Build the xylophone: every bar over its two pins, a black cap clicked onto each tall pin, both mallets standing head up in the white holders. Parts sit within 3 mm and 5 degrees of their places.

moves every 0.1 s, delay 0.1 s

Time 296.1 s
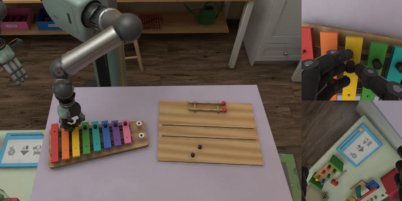C552 R343751482500600500577500437126t500425645i523574647m500574647r477574647e315665552 L415779430497600498598503518012t500513645i523492645m500484647r477491645e477675465

L501508501i500498501m500507498r500499501
L500506501t500497499m500506498r500499500
L500505502t500498499i500498500m500505498r500498500
L500503502m500504499
Lt500499500r500498501
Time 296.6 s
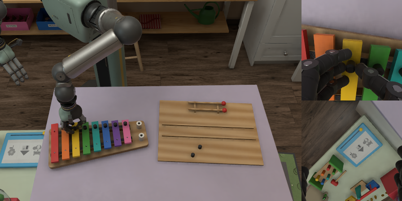C552 R343751482500600500577500437126t500425645i523574647m500574647r477574647e315665552 L415782430497600498598503518012t500514645i523490646m500484647r477489646e477677464

Lt500497499m500505499r500500501
Lt500495498i500501500m500506498r500501500
Lt500496499m500505499
L500500501t500499500i500501500m500501500r500500499
Lt500501500i500499500m500499500r500499500
L500500501i500498500r500498500
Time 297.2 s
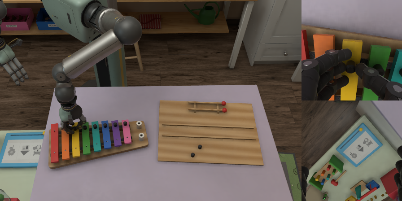C552 R343751482500600500577500437126t500425645i523574647m500574647r477574647e315665552 L415782430497600498598504518013t500514645i523491646m500483647r477489646e477677464

Lt500502500m500499500r500498501
Lt500502500i500498500m500499500r500497500
Lt500504500i500496500m500496500r500496500
Lt500507500i500493501m500494500r500493501
L500497501t500505500i500493501m500496500r500494501
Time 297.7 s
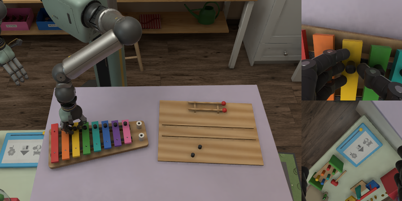C552 R343751482500600500577500437126t500425645i523574647m500574647r477574647e315665552 L415782430497600498598503518023t500519645i523485646m500479647r477484646e477677464

L500489501i500494501m500499500
L504481501m500501500
L518481498m500502500
L535486494r500499500
L547493491
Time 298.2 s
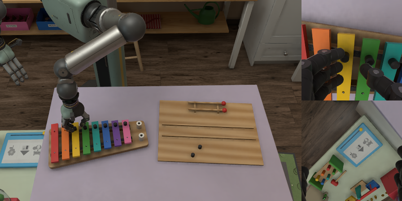C552 R343751482500600500577500437126t500425645i523574647m500574647r477574647e315665552 L425775428497600498598504518024t500521645i523481647m500480647r477481647e484676468

L553499490
L554502490e532514515
L552502491e527510516
L552501491e518498518
L553501491500500499500e513493518
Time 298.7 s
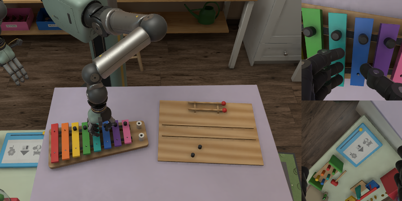C552 R343751482500600500577500437126t500425645i523574647m500574647r477574647e315665552 L454776422496600499598504518024t500521645i523481647m500480647r477480647e501682477

L555501490e512496516
L555501490e511499513
L554501490e508498510
L554502491500500500500e505498507
L553502491
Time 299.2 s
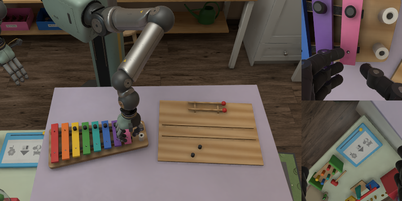C552 R343751482500600500577500437126t500425645i523574647m500574647r477574647e315665552 L481778417496600499598504518024t500521645i523480647m500480647r477480647e507680485

L553501490
L554501490
L553502491
L553502491
L554501490
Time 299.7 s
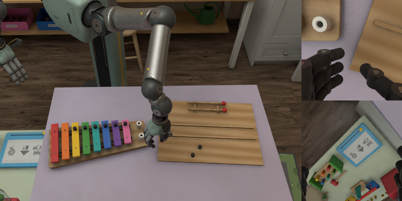C552 R343751482500600500577500437126t500425645i523574647m500574647r477574647e314665552 L513779411496600499598504518024t500521645i523480647m500480647r477480647e507681484

L553501490
L552502491
L550503491
L545504492
L533506495
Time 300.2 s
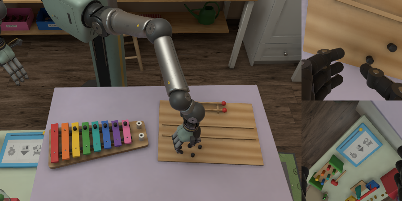C552 R343751482500600500577500437126t500425645i523574647m500574647r477574647e314665552 L540781406496600500598504518024t500521645i523480647m500480647r477480647e503690474

L520508498
L509506500
hold
hold
hold
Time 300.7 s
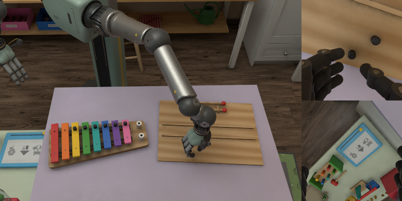C552 R343751482500600500577500437126t500425645i523574647m500574647r477574647e314665552 L544784405496600499598504518024t500521645i523480647m500480647r477480647e503695471

hold
hold
L499499503
hold
L499498502
L499498502
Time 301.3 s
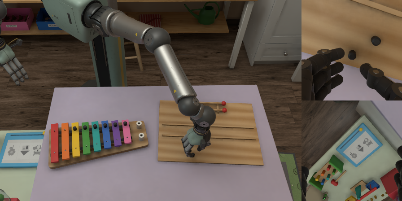C552 R343751482500600500577500437126t500425645i523574647m500574647r477574647e314665552 L543784405497600499598503518024t500521645i523480647m500480647r477480647e503695472

hold
hold
L499508502
L499516503500499500500
L499519503
L499516502
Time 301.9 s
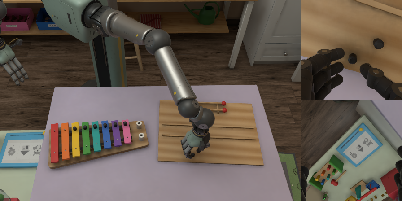C552 R343751482500600500577500437126t500425645i523574647m500574647r477574647e314665552 L543789405497600499598504519024t500521645i523480647m500480647r477480647e504698471

L499513502
L500509502
L500504502
hold
hold
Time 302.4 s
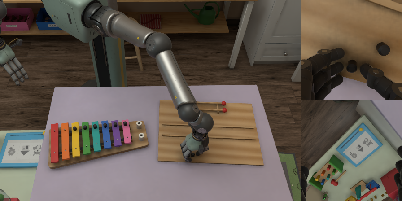C552 R343751482500600500577500437126t500425645i523574647m500574647r477574647e314665552 L543794405497600499598503519024t500521645i523480647m500480647r477480647e504700471

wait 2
Lt500497500i500502500m500503500r500502500
Lt500494500i500505500m500506500r500505500
Lr500505500
Lt500494500i500505500m500506500r500505500
Lt500497499i500501500m500502500r500501500
Lt500494497i500502499m500504498r500503499
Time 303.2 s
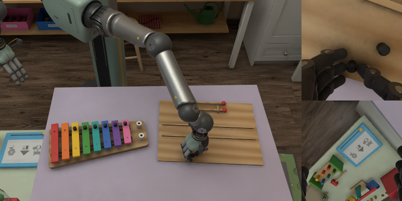C552 R343751482500600500577500437126t500425645i523574647m500574647r477574647e314665552 L543794405497600499598503519013t500516646i523486647m500485647r477485647e504700471

Lt500491496i500504498m500506497r500504498
Lt500490496m500507497r500505498
L499497502i500504499m500508497
L499490502m500509497
L499481503m500510497
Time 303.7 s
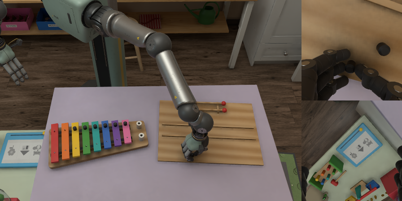C552 R343751482500600500577500437126t500425645i523574647m500574647r477574647e314665552 L543794405497600499598503519011t500512644i523490645m500484647r477490645e504699471

L495469503m500511497r500501500
L489461504
L474466506
L459478509
L451488511e504477518
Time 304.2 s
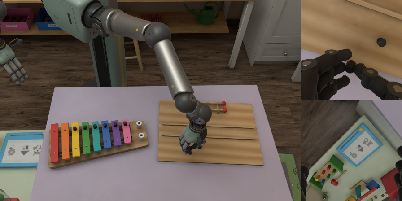C552 R343751482500600500577500437126t500425645i523574647m500574647r477574647e314665552 L535778406497600499598503519011t500512644i523491645m500484648r477491645e505687478

L448494511e504483516
L448498511t500494498m500512496
L447498511
L448498511
L448498510t500494498m500511496
